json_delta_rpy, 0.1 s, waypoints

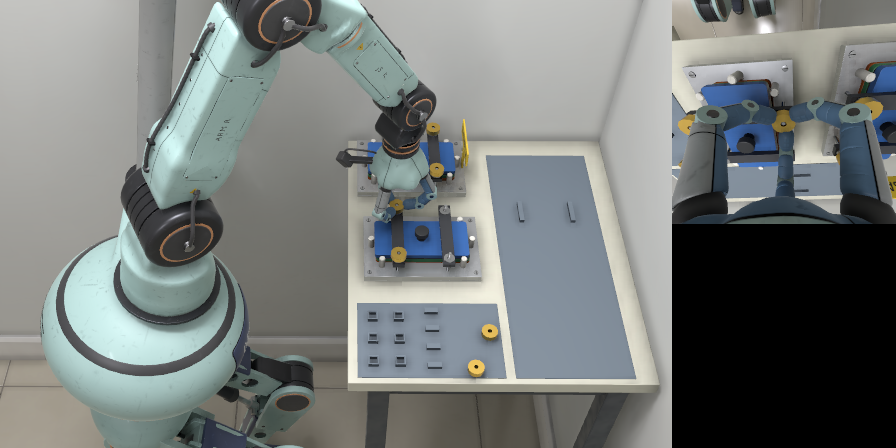R 303 164 49, 0 0 -100, 57 82 0, 20, tips 0 -18 132, 17 5 132, -14 11 132. Base. Camera 194 -843 1209, 0 64 -77, 100 -1 -1

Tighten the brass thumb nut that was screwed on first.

{"arm": {"position": {"x": 0.1, "y": -0.3, "z": 0.4}, "rotation": {"roll": 0.0, "pitch": 0.0, "yaw": -23.3}, "grip": 0.04, "thumb": {"thumb_x": 0.0, "thumb_y": 12.9, "thumb_z": -9.0}, "index": {"index_x": -21.9, "index_y": -5.2, "index_z": -15.0}, "middle": {"middle_x": 16.1, "middle_y": -15.0, "middle_z": -15.0}}, "base": {"forward": -0.5, "left": -0.1, "turn_left": 0.0}}
